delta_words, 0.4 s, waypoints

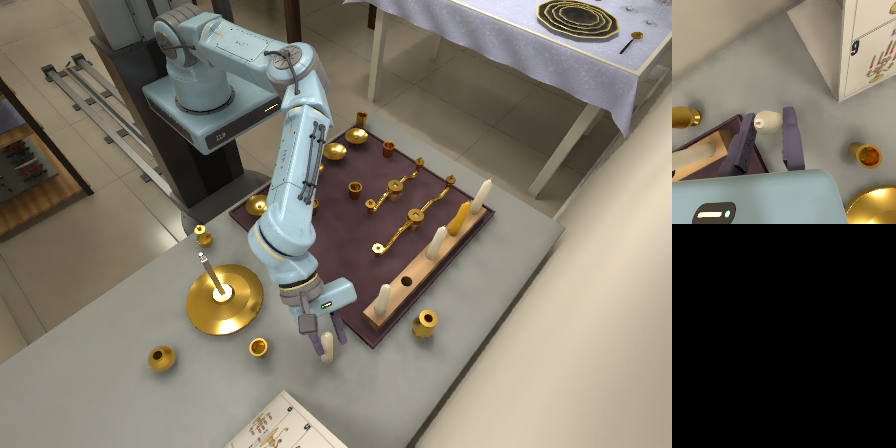R -12 595 178, 31 70 -64, -89 -1 -45, 30. Camera 684, 2 82 58, 100 -2 0

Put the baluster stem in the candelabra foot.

R left 18 up 51 away 29 open 17
